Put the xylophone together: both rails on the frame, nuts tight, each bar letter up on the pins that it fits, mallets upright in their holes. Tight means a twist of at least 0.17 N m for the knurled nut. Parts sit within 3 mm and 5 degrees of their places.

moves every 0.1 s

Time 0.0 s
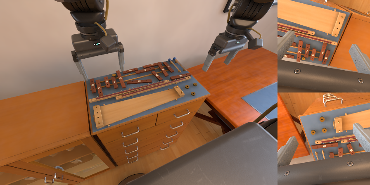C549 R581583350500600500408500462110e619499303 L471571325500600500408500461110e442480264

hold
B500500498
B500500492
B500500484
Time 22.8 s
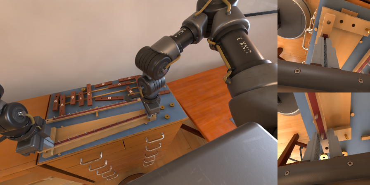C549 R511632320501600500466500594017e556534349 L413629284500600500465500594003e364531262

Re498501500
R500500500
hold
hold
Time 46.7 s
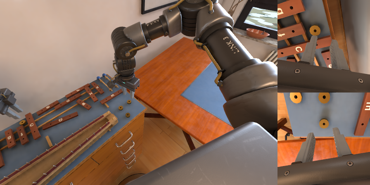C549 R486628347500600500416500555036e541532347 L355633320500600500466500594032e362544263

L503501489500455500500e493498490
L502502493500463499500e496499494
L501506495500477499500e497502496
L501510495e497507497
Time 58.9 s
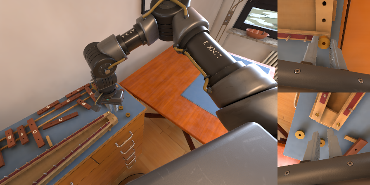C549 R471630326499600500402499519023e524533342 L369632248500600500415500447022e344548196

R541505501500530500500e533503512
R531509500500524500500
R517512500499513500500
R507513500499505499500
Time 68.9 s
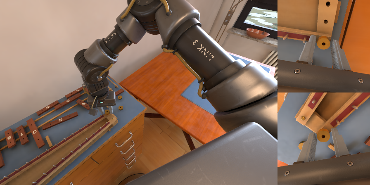C549 R460634325499600500400500491028e509525332 L369634248500600500418500443026e343549196

R500500500500558500500 L501500500500558500500
R500500500500563500500 L500499500500563500500
R500500500500564500500 L500499500500564500500
R500500500500564500500 L500499500500564501500
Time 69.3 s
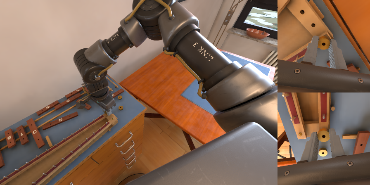C549 R460634325500600501427500569022e511530335 L369634248500600500403500523022e344549196

R501500500500564501500 L500499500500564501500e500497501
R501500500500563501500 L500500500500563501500
R501500500500563500500e504512505 L500500500500563501500
R500500500499563500500 L500500500500563501500
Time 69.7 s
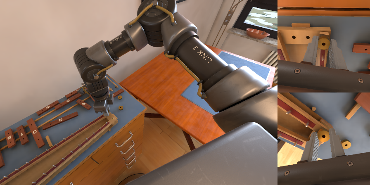C549 R460634325500600501509499600022e513536338 L369634248500600500459500591022e343549196

R500500500500562501500 L500499500500563501500
R500500500500563501500 L500499500500564501500e500498501
R500500500500563501500e503506503 L500500500501563501500
R500500500500563501500e500500500 L500500500500562501500
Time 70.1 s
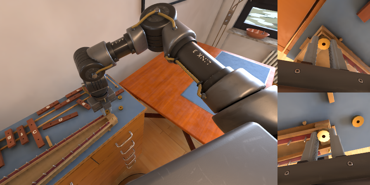C549 R460634325500600501583500556022e514541340 L369634248500600500545500589022e343549196

R500500500499564501500e499499499 L500500500500563501500
R500500500499563501500e501498500 L500500500500563500500
R501500500500563501500 L500500500500564500500
R501500500500563500500e501501501 L500499500500564500500
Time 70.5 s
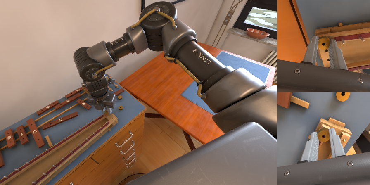C549 R460634325500600500596500470022e515540340 L369634248500600500598500521022e343549196

R500500501500564501500e501502501 L500499500500564501500
R500500501500563501500e499498499 L500500500500563501500
R500500500500563500500e500500500 L500500500500562500500
R501500500500563500500e500500500 L500500500500562500500
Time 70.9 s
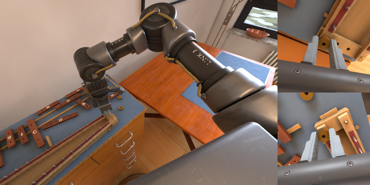C549 R460634325500600500536500407022e514541340 L369634248500600500577500437022e343549196

R501500500500563501500e502500501 L500500500500563501500
R501500500500562501500 L501499500500563501500
R500500500500563500500e501503501 L501499500500564501500
R500500500500559500500e500500500 L500500500500559500500e500498499
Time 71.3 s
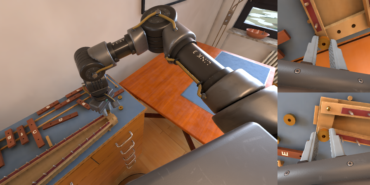C549 R461634325500600500450500413022e515542340 L369634248500600500499500400022e344549196

R500500500500539500500 L500500500500538500500
L500499500500515500500
R500500500500503500500
hold
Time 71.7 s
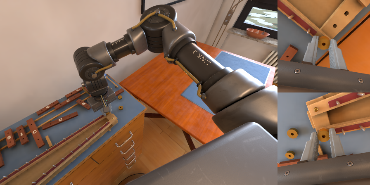C549 R460634325500600500424500435022e515542340 L369634248500600500466500406022e344548196

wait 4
L501498500
hold
hold
L501499500
hold
R501500500500486500514 L501499500501487500515
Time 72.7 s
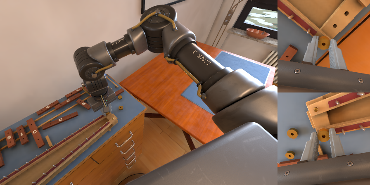C549 R460634325500600500425500434022e515542340 L369634247500600500468500405022e344548196

R501500500500463500509 L501499500501464500509
R501500500500445500500e497486496 L501499500500445500500
R500500500500438500500 L500500500500438500500
R500500500500437500500 L500500500500437500500
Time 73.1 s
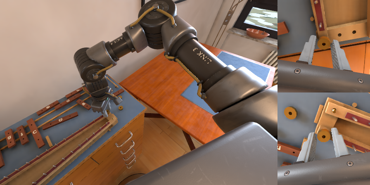C549 R460634325500600500491500400031e514538339 L369634248500600500541500409031e343549196

R500500500500437500500e497486495 L500500500500437499500
R500499500500437500500 L500499500501437499500e501498498
R500499500501436500500 L500500500501437500500
R501500500501437500500 L500500499500437500500
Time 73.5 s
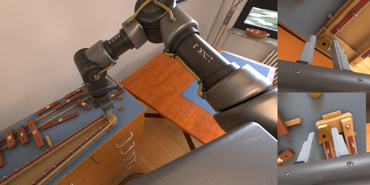C549 R460634325500600501573501431031e512532336 L369634248500600501597500475031e344549196

R501500500500437500500e495485492 L501500500500437500500
R500499500500437500500 L500499500500437500500
R500499500500437500500 L500499500500437500500e500497501
R500500500500437500500e497493496 L500500500500437499500
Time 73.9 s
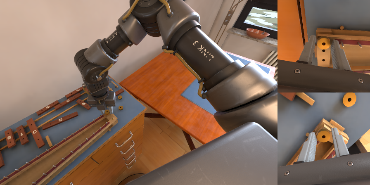C549 R461634325500600500599500513031e510526333 L369634247500600500580500560031e344549196

R500500500500437500500 L500500500500437499500
R500500500500437500500e500500500 L501500500500437500500
R500499500501437500500 L501500500500437500500
R501500500500437500500e502502502 L501500500500437500500
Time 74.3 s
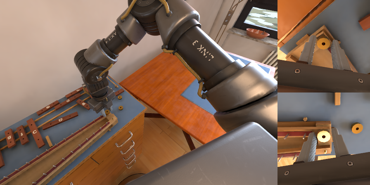C549 R460634325500600501552500585031e509525332 L369634247500600500503500600031e343549196

R500500500500437500500e502502502 L500500500500437500500
R501500500500436500500e501503502 L500500500500436500500
R500500500501437500500e499499499 L500499500500437500500
R500500500500437500500e499499499 L500499500500437499500
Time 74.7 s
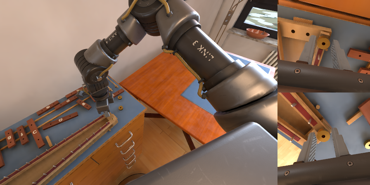C549 R460634325500600501465499594031e509525332 L369634247500600500424500565031e343549196

R500500500500436500500e500501500 L500500500501437499500
R500499500500437500500e500500500 L500500500501438500500
R500500500500437500500e501502501 L501500500500437500500
R500500500500437500500 L501500500500437499500
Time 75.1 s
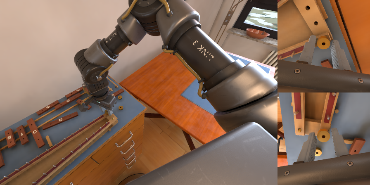C549 R460634325500600500405500532031e509525332 L369634248500600501402500482031e343549196

R501500500500437500500 L500500500500437499500e500498499
R501499500501463500469 L500500499500463500469
R500500499500512500500 L500499500500511500500
R500500500500548500500 L501500500500548500500
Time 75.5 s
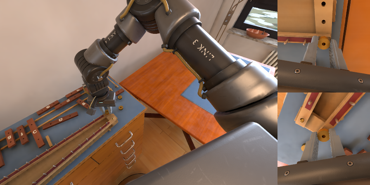C549 R461634326500600501400500509022e509524331 L369634248500600501409500459023e344548196

R500500500499562500500 L501499501500562500500
R500500500499563500500 L500499501500563500500
R500500500500564500500 L500500500500564501500e501498503
R500500500500564500500 L501500500500564501500
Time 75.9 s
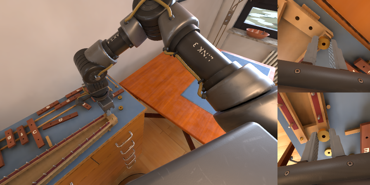C549 R461634325500600501444500583022e511530335 L369634247500600501411500546022e344549196

R500500500500564501500 L501500500500564501500
R500500500500563501500 L500500500500563501500
R500500500500563501500 L500500500500563501500
R500500500500563501500 L500500500500563501500e500498501
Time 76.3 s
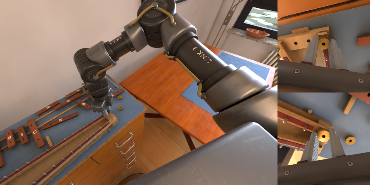C549 R461635325500600500530500595022e513536338 L369635248500600500480500598022e343550196

R500500500500563501500 L500500500500563501500
R500500500500564501500e504511504 L500499500500564501500
R500500500500563501500e502507502 L500500500500563501500
R500500500500563501500e501503501 L500500499500563501500
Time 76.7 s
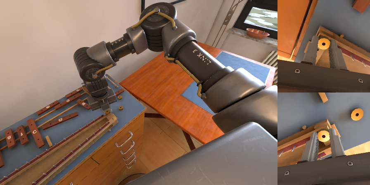C549 R461634325500600501593500536022e515540340 L369634248500600500564500577022e343549196

R500500500500563501500e501503501 L500500499500563501500
R500500500500563501500e500499500 L500500499500563500500
R500500500499563501500e502500501 L500500499500563500500
R500500500500563501500e501497500 L500499500500564501500
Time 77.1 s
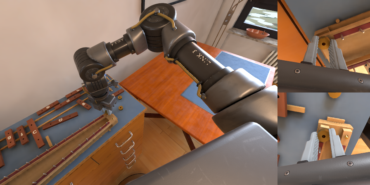C549 R460634325500600500587500450022e514541340 L369634248500600500600500498022e343549196

R501500500500564501500 L500499500500564501500
R501500500500563500500e500499500 L500500500500563500500e500498500
R501501500499563500500e500500500 L500500500500563500500
R500500500500563500500e500499500 L500500500500563501500
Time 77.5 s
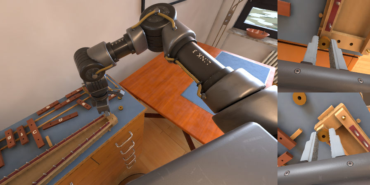C549 R460634325500600500515500401022e515541340 L369634248500600500561500421022e343549196

R500500500500564500500e500500500 L500500499500563501500
R500500500500564500500 L500500500500564501500
R500500500500563501500 L500500500500564500500
R501500500500550501500e503511503 L500499500500550500500
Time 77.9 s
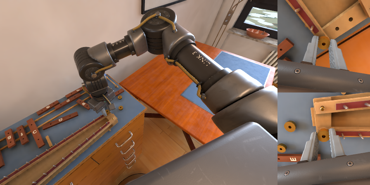C549 R460634325500600500434500425022e515543340 L369634248500600500478500402022e343549196

R501500500500526500500 L500499500500526500500
R500500500500508500500
hold
hold
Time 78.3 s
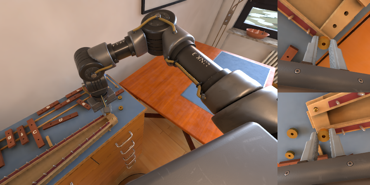C549 R460635325500600500424500435022e515545341 L369635248500600500465500406022e343549196

R501500499500475500514 L501499500500475500515
R501500499500450500509e498488497 L501499500500450500509
R501500500500438500500 L500499500500438500500e500497500
R500499500500437500500 L500499500500437500500
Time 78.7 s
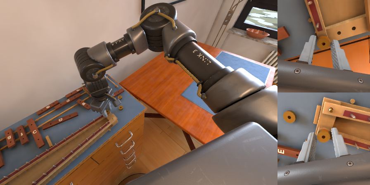C549 R461634325500600500480500402031e515541340 L369634248500600500530500405031e344549196

R500500500500436500500 L500500500501436500500
R500500500500436500500e496486495 L501501500501436500500
R500500500500437500500 L500500499500437500500
R500499500501437500500 L500499500500437499500
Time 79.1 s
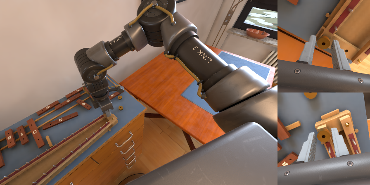C549 R460635325500600500564500423031e513535338 L369635247500600500593500464031e344549196

R501500500501437500500e495485493 L500500500500436499500e500498500
R500500500500438500500 L501500500500437500500
R500499500500437500500 L501500500500436500500
R500499500500436500500e493486491 L501500500500436500500
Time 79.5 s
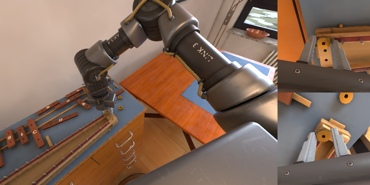C549 R460635325500600500600500501031e511530335 L369635247500600500586500551031e343549196

R500500500500437500500 L500500500500437500500
R500500500500437500500e496491494 L500499500500437500500
R501500500500437500500e498495497 L500499500500437500500e500498499
R501499500501437500500e500498499 L500500500500437500500
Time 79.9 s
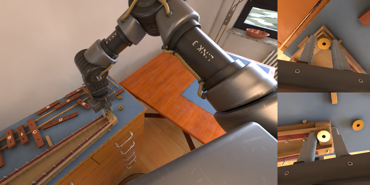C549 R461634325500600500561500579031e509526332 L369634248500600500514500599031e344549196

R500499500500437500500 L501500500500437500500
R500500500500438500500e501501501 L501500500500437499500
R500500500500437500500e501501501 L500500500501437499500
R501500500500438500500e502504503 L500500500500437500500
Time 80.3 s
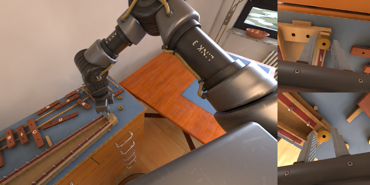C549 R461634325500600500477500597031e509525332 L369634248500600501431500573031e344549196

R500500500500437500500 L500499500500437500500
R500500500500437500500e500500500 L500499500500437500500e500497501
R500500500500438500500e500501500 L500500500500437499500
R501500500500437500500e501501501 L500500500500437499500
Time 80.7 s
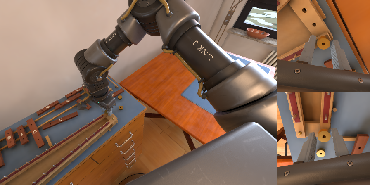C549 R460634325500600500410500543031e509525332 L369634248500600500400500491031e343548196

R500500500500437500500 L501500500500437500500
R500500500501446500469 L501500500500445500469
R500500500500486500500 L501500500500486500500
R501499500500532500500 L500500499500532500500
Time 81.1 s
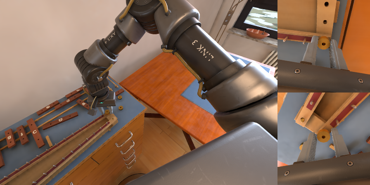C549 R460634325500600500400500500024e508524331 L369634248500600500413500450023e344549197

R501500500500558500500 L500500500500558500500e500500499
R500500500500562500500 L500500500500562500500
R500500501500563501500 L500500500500563501500
R500500500500563501500 L500500499500563501500e500498499
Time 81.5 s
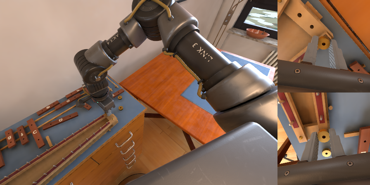C549 R460635325500600500436500577022e511530335 L369635248500600501406500534023e343550196

R500500500500564501500 L500500499500564501500
R501500500500563500500 L501500500500564501500
R501500500500563500500e505511506 L501500500500563501500
R500500500500563501500 L500500500500563500500
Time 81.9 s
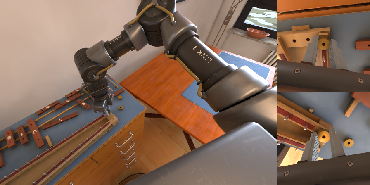C549 R461635325500600500521500598022e513535338 L369634248500600500468500595023e344549196

R500500500500563501500 L500500500500563500500
R500500499500563501500 L500500500500564501500e500499500
R500500499500564500500 L500500499500564501500
R500500499500563500500e500505501 L500500499500563501500
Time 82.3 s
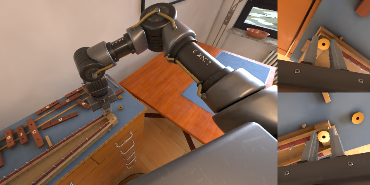C549 R461634325500600501589500545022e515541339 L369634247500600501555500584023e343548196

R500500499500563501500e501501501 L500500499500563501500
R500500499500562501500e500499500 L500500499500562501500
R500500499499563501500e500501500 L500500500500563501500
R500500499499564501500e501497500 L500500500499564501500
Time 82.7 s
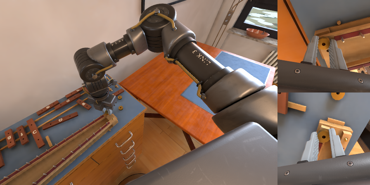C549 R461635325500600500591500459022e514541340 L369635248500600501599500510023e343549196

R499500499500563501500e500500500 L500500500500563501500
R499500500500563501500e500501500 L500500500500563501500
R499500500500563501500e500501500 L500500500500563501500
R499500500500564501500e501503501 L500500500500564501500
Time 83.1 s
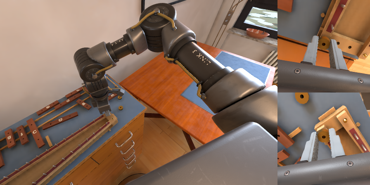C549 R461635325500600500524500403022e514541340 L369635248500600500570500429023e343549196

R499500500500563501500e500500500 L500500500500563500500
R500500500500563501500e500501500 L500500500500563500500
R500500500500562501500 L500500500500562500500
R500500500500559501500 L500500500500559500500
